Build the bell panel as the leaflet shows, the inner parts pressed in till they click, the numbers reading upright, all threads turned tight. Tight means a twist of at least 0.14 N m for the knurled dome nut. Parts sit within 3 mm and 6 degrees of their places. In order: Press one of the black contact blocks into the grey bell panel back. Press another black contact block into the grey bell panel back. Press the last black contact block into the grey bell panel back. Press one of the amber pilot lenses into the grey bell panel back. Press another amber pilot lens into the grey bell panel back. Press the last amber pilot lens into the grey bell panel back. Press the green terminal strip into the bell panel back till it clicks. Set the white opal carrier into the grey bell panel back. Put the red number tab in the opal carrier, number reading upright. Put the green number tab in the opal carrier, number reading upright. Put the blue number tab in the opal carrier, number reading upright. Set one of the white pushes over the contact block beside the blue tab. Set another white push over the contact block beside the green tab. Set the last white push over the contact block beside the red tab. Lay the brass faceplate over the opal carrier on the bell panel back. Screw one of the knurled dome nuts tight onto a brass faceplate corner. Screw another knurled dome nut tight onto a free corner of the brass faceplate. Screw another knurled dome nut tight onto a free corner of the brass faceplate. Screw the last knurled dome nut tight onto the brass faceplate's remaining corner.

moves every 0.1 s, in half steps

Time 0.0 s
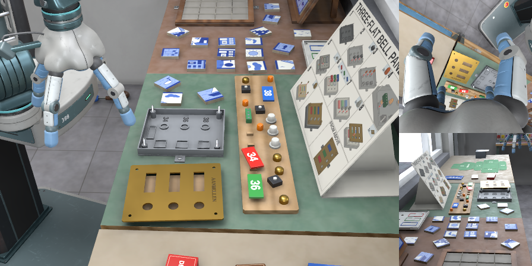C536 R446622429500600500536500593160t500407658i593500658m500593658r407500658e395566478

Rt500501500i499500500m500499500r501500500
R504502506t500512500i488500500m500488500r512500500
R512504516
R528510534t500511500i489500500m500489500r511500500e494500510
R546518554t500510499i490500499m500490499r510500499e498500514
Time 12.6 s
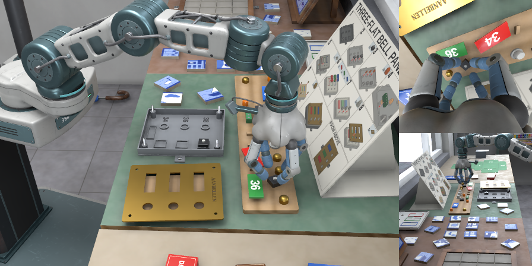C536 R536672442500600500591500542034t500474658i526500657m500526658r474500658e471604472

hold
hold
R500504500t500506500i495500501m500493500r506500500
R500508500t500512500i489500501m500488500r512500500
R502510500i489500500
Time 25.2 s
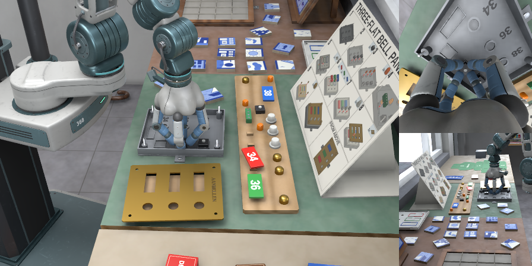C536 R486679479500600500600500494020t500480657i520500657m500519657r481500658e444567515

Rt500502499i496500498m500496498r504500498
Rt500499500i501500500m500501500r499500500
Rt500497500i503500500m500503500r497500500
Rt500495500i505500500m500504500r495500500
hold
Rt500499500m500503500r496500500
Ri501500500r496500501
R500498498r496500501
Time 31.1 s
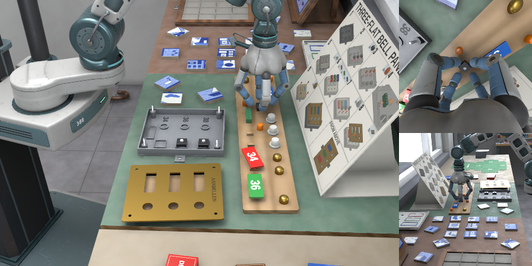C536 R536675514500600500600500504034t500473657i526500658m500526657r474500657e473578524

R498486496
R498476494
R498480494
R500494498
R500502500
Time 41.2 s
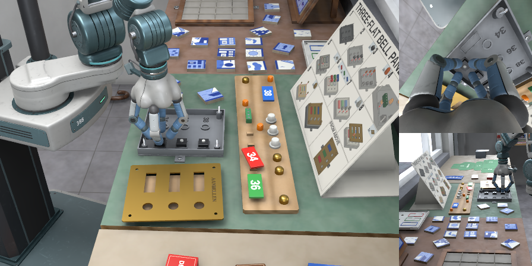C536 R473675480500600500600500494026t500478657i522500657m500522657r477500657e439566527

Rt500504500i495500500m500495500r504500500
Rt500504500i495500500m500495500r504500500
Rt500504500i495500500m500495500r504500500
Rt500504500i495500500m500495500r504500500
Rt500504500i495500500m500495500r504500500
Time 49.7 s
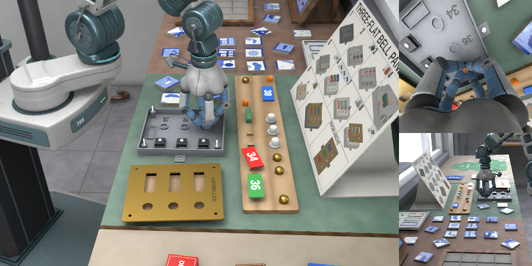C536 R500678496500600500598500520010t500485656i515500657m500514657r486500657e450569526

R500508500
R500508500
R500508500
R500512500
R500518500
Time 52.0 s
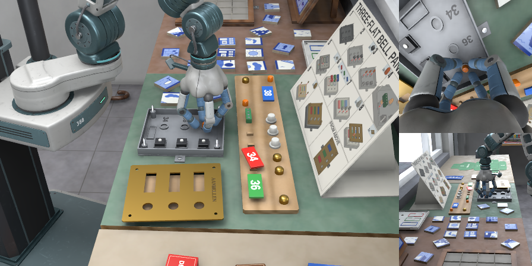C536 R500678497500600500598500520027t500477658i523500657m500523657r477500657e451569526

R512456508500508500500r500500501
R522446518500518500500m500500501
R538454530500532500500
R554476542500546500500
R566496555502556500500
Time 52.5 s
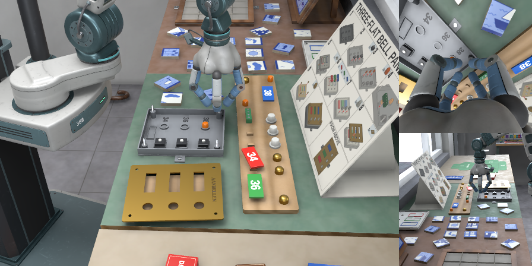C536 R509667504500600500600500491028t500477658i523500657m500523658r477500658e450569530

R575502561502562500500
R571504559500560500500e546524520
R562510549500552500500
R544514536500538498500
R528518522500524498500
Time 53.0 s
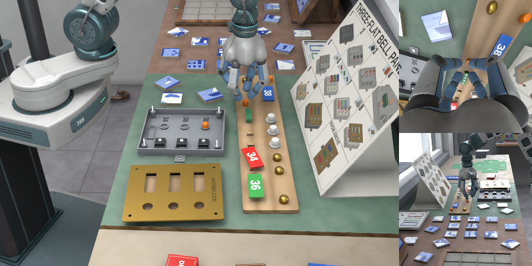C536 R525670517499600500586501448027t500477658i523500658m500523658r477500658e461575534

R514514512500514498500
R506508504
hold
hold
hold
hold
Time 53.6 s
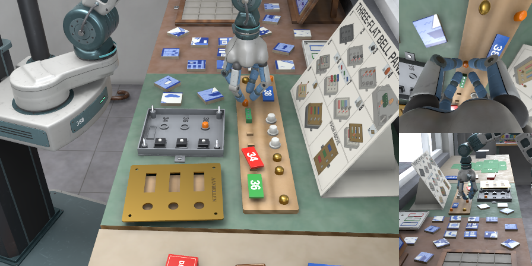C536 R526671518500600500583500445027t500477658i523500658m500523658r477500658e463576534

R500508498
R502516498
R502520498
R500520498
R500516498
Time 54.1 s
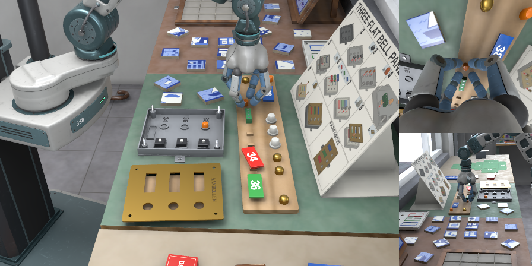C536 R526676518500600500583500445027t500477658i523500658m500523658r477500658e464577534

R500512500
R500506500
hold
hold
R500500500t500505500i495500500m500494500r506500500
hold
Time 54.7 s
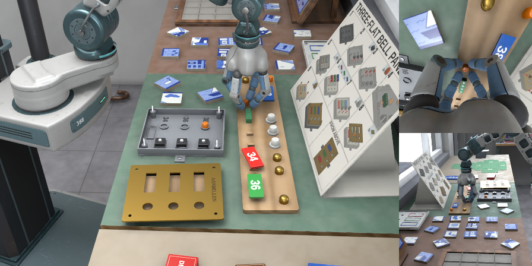C536 R526677518500600500583500445023t500479658i521500658m500521658r479500658e465577533

Rt500506500i495500500m500494500r506500500
Rt500506500i495500500m500494500r506500500
Rt500506500i495500500m500494500r506500500
Rt500504500i495500500m500494500r506500500
Rt500503498i496500498m500494497r505500497
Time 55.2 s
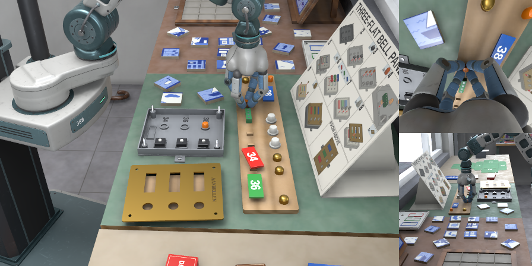C536 R526677518500600500583500445012t500484659i516500659m500516659r485500659e465577533

Rt500508495i489500494m500488493r511500493
Rt500512493i483500490m500481489r518500489
Rt500513493i482500489m500480488r518500489
R496490498
R490472496
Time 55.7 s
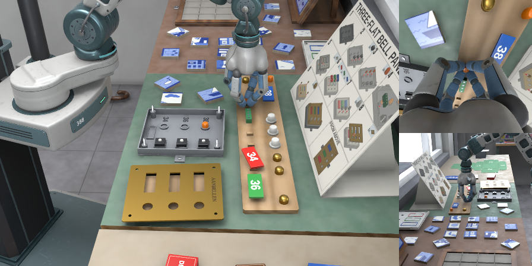C536 R526675518500600500583500445010t500486657i515500657m500515658r486500657e465577533

R478458490t500511494m500481489
R466452482
R450460474
R434480467
R422496459
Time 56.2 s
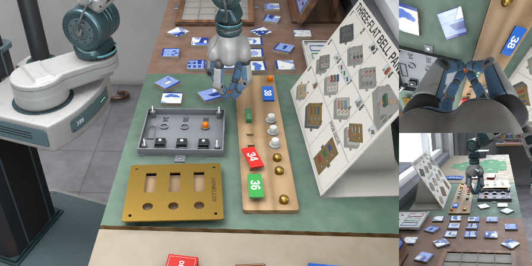C536 R513667511501600500583499445010t500486657i515500657m500515658r486500657e453571534

R410500453
R408504453
R414510457
R430522463
R444538471
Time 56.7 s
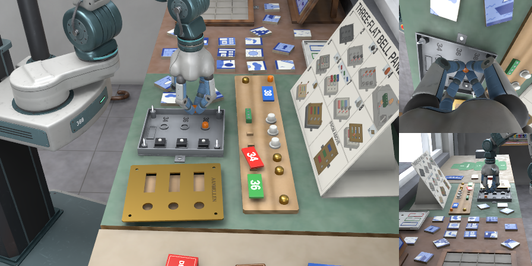C536 R492670500501600500583500445010t500486657i515500657m500515658r486500657e441567534

R458540480
R474530486
R486516492
R494508498
hold
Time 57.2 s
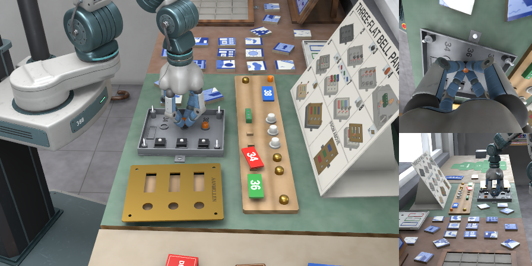C536 R487676497500600500583500445010t500486657i515500657m500515658r486500657e441567532

hold
hold
R500500500
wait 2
R500504500
R500508500
R500510500m501480488r516500491
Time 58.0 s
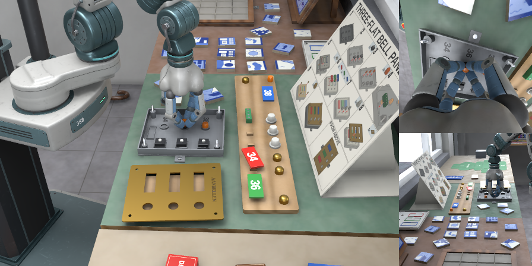C536 R487677497500600500583500445010t500486657i515500657m500515658r486500657e442567531

R500510500
R500508500
R500506500
R500508500
R500514500
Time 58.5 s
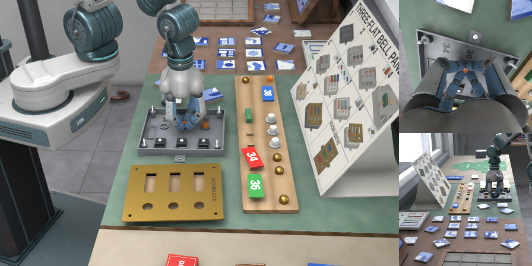C536 R487679497500600500583500445010t500486657i515500657m500515657r486500657e443567531

R500518500
R500520500
R500520502t500512494m500482490r517500490
R500518502
R500508500
R500500500
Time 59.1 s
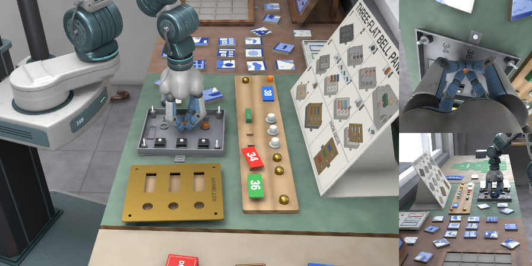C536 R487679497500600500583500445010t500486657i515500656m500515657r486500657e443567530

R500498502
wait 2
Rt500506497i491500496m500490495r509500496
Rt500499500i501500500m500499500r501500500
Rt500498500i502500500m500502500r498500500
R500500500t500496500i504500500m500504500r496500500
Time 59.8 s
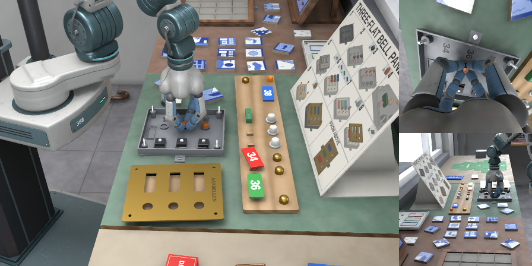C536 R487679497500600500583500445014t500484657i517500657m500516658r485500658e443567531

Rt500494500i507500500m500507499r493500499
Rt500494500m500507499r492500499
Ri504500500m500505500r495500500
Rm500502500
R500494500
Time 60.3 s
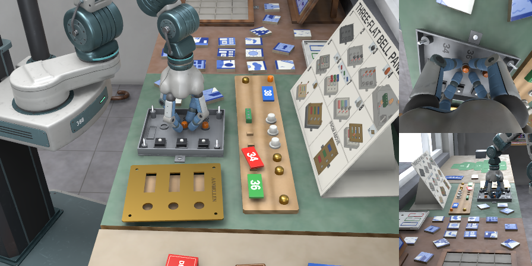C536 R487679497500600500583500445027t500477657i523500657m500523657r477500657e443567531

R500482500
R508464506
R522448518
R546450538
R571468561
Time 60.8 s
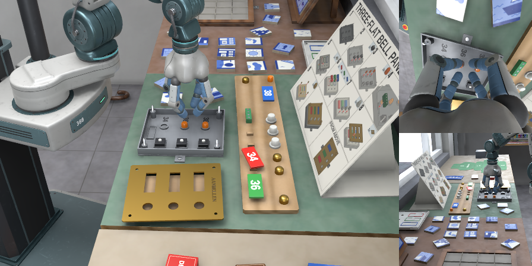C536 R491669502500600500583500445027t500477657i523500657m500523657r477500657e439566535

R591488575e542514514
R599498583
R599502585
R599504583
R599506583
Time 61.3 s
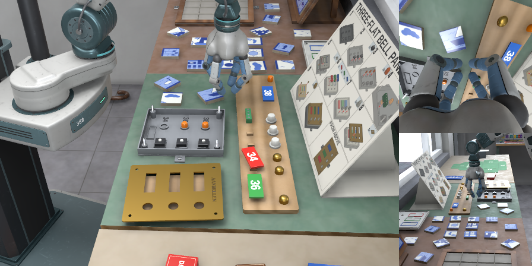C536 R517668523499600500583500445027t500477657i523500657m500523657r477500657e454572539

R599510585
R599514583
R597516579
R581512567
R560508547
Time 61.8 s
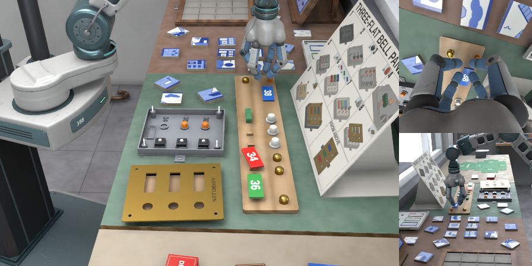C536 R542671545499600499583501445027t500477657i523500657m500523657r477500657e473583544

R534504526
R514502508
hold
hold
R500502498
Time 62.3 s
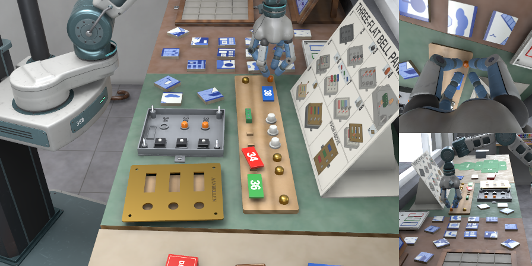C536 R546671549500600500583500445027t500477657i523500657m500523657r477500657e477586545

hold
hold
hold
R500506500
R502514500
R502520500
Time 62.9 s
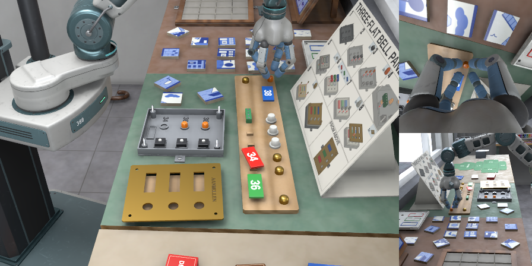C536 R546673549500600500583500445027t500477657i523500657m500523657r477500657e477587545

R502520500
R500516500
R500512500
hold
hold
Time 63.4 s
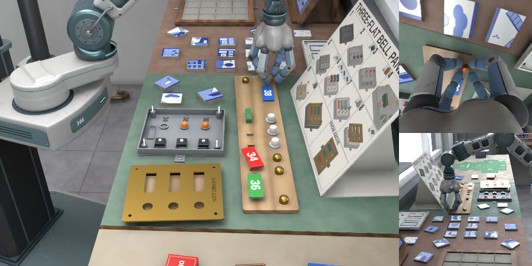C536 R546677549500600500583500445027t500477657i523500657m500523657r477500657e478588545

hold
Rt500504500i496500500m500495500r504500500
hold
Rt500504500r505500500
Rt500504500i496500500m500495500r505500500
Rt500504500i496500500m500495500r505500500
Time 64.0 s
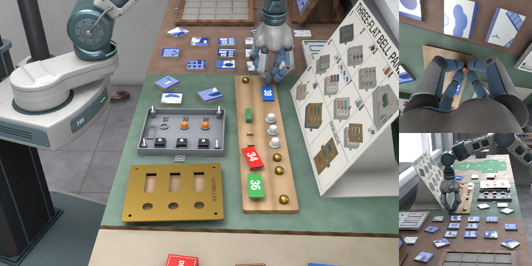C536 R546677549500600500583500445018t500482657i519500657m500518657r482500657e478588545

Rt500504500m500495500r505500500
Rt500504500i496500500m500495500r505500500
Rt500499500i496500501m500500499r500500499
Rt500501500i499500500m500497499r502500499
Rt500506497i493500496m500490495r509500495
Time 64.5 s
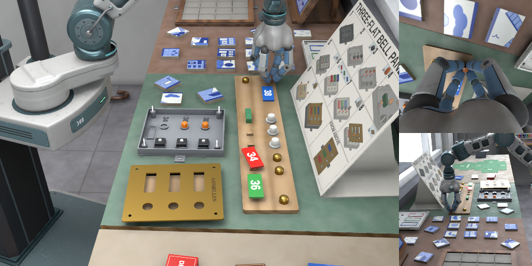C536 R547677549500600500583500445013t500484658i516500658m500516658r484500658e478588545

Rt500510495i489500493m500485493r515500493
Ri488500493
R496492496i489500494
R486474490
R472466480e468476500
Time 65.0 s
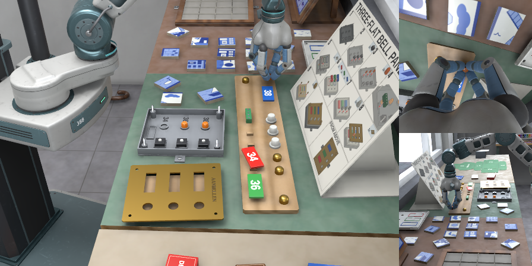C536 R545673547500600500583500445010t500485657i515500657m500515658r486500657e477586545

R454470470
R434480457
R417490441
R403498431t500509496i487500493m500485492r514500493
R395500429t500510495i486500492m500483491r516500491
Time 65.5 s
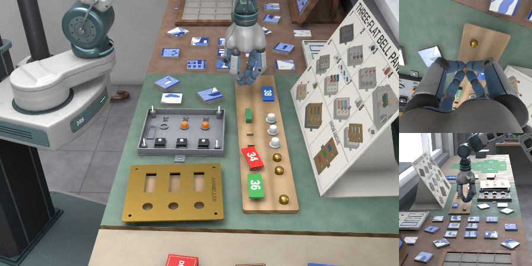C536 R524670533501600500583499445010t500485657i515500657m500515658r486500657e461575542

R393498429t500511494i484500491m500481489r518500490
R393498427
R393500425
R393500425
R395500427
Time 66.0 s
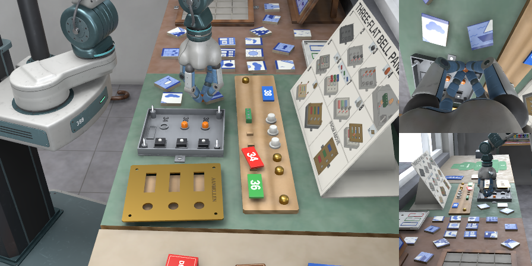C536 R495670513501600500583499445010t500486657i514500657m500514657r486500657e441567539

R399500429
R409504437
R424514447
R446524462
R466528474
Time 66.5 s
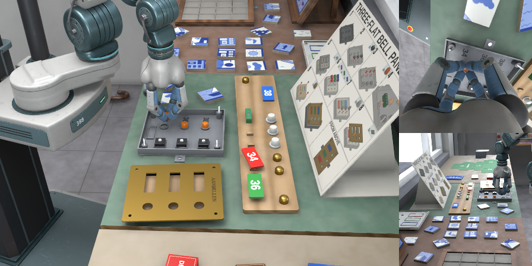C536 R475674499501600500583500445010t500486657i514500657m500514657r486500657e432565539

R482522486t500509496i487500493m500484492r515500492e512504494
R492512494t500507496i489500494m500487493r512500493e508504500
Rt500508496m500486493r513500493
R500502498t500507496m499487493r512500493
Rr512500494
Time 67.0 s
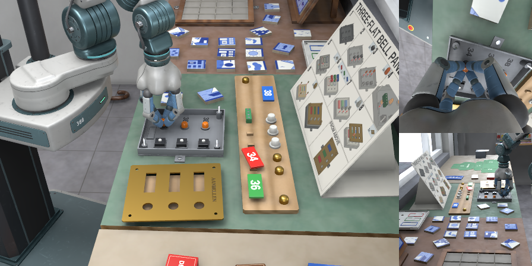C536 R474676498500600500583500445010t500485657i515500657m500514657r486500657e434566538

hold
hold
R502504500
R502506502
R502508502
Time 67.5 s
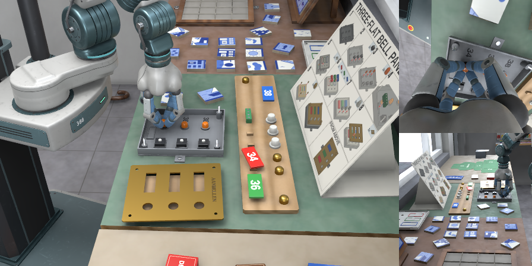C536 R474677498500600500583500445010t500485657i515500657m500514657r486500657e434566537

R500510500
R500508500
R500506500
R500510500t500509496i487500493m499485492r514500492
R500516500t500510495i486500492m499483491r516500491
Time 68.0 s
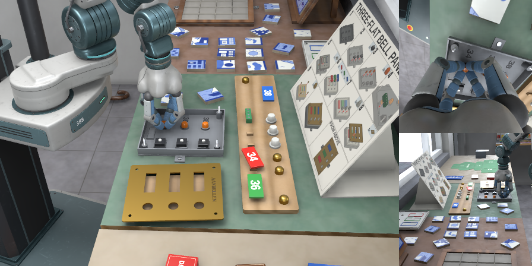C536 R474679498500600500583500445010t500485657i515500656m500514657r486500657e435566536

R500520500t500511495i484500491m499482490r517500490
R500522500r518500490
R500522500
R500518500
R500510500
R500502500
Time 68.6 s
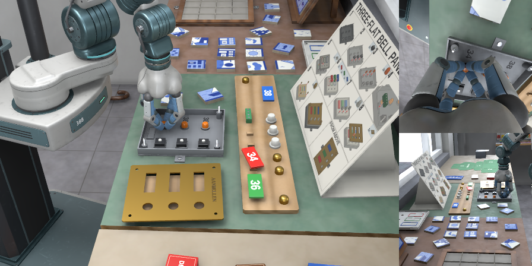C536 R474679498500600500583499445010t500485657i515500656m500514657r486500657e435566536

R500500500
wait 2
Rt500508496i488500494m500486493r513500493
Rt500503499i496500498m500495498r505500498
Rt500499500i501500500m500501500r499500500
Rt500497500i503500500m500503500r497500500
R500502500t500495500i505500500m500505500r495500500
Rt500493500i508500500m500508499r492500500
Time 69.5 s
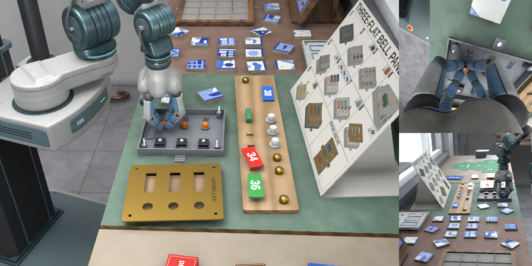C536 R474679498500600500583500445018t500481657i518500656m500518658r482500657e435566536

Ri506500500
Ri503500501m500504500
R500496500
R504482500
R512464500
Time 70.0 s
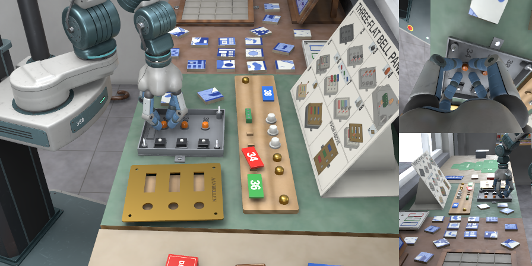C536 R474676498500600500583500445028t500477657i523500657m500524657r477500657e434566537

R530444502
R548436504
R550454504
R538480502
R520496500
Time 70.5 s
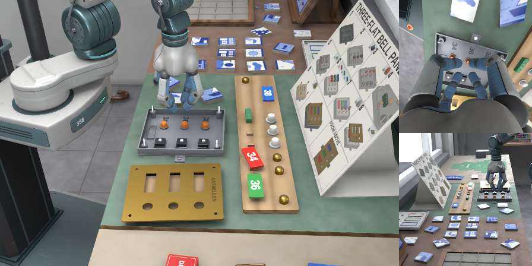C536 R485665499500600500583500445028t500477657i523500657m500524657r477500657e434566538

R508500500
hold
R500500500
Ri501500500
Rt500490504i515500504m500510504r485500505
Rt500467507i546500506m500532507r451500506
Rt500446504i572500498m500555504r424500496
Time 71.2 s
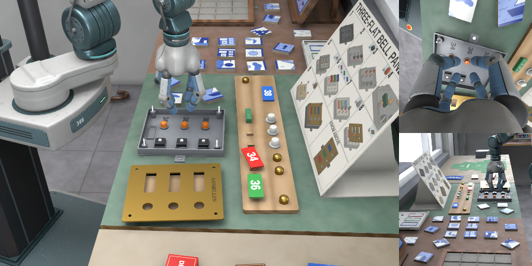C536 R485665499500600500583500445048t500466661i537500662m500533661r463500662e435566538

Rt500444497i580500483m500560497r424500484
Rt500460493i562500476m500544493r441500476
hold
Ri518500487r483500488
Rr492500494
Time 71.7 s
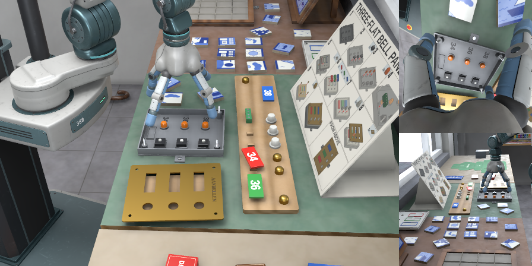C536 R485665499500600500583500445160t500408657i620500642m500592658r381500642e435566538

R502500500500502500500t500505500m500495500r495500496
R514500500500510500500t500512500m500488500
R530500502500520500500t500512500
R558500505500540500500t500511500m500489500e538512488
R586504509500560500500t500512500m500489500
